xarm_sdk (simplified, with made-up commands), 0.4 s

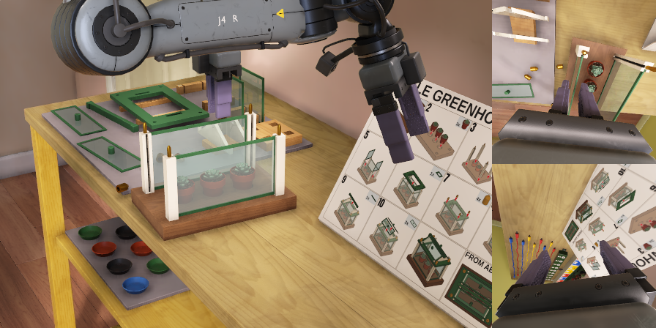R 406 -304 261, 32 -22 -92, 56 83 0, 94. L 206 120 166, 1 0 -100, 28 -96 0, 22. Base. Camera -17 -1251 688, 18 89 -42, 98 -20 0
right.set_servo_cartesian([405.5, -303.9, 261.4, 180.0, 22.5, 145.7])
right.set_gripper_position(850)
left.set_servo_cartesian([206.4, 119.6, 165.8, 179.8, -0.4, 16.4])
left.set_gripper_position(197)
base.move(0.0, 0.0, 0.0)

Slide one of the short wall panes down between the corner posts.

right.set_servo_cartesian([405.5, -303.8, 261.5, 180.0, 22.5, 145.7])
left.set_servo_cartesian([236.8, 190.7, 201.2, 182.8, -3.3, 37.4])
left.set_gripper_position(251)
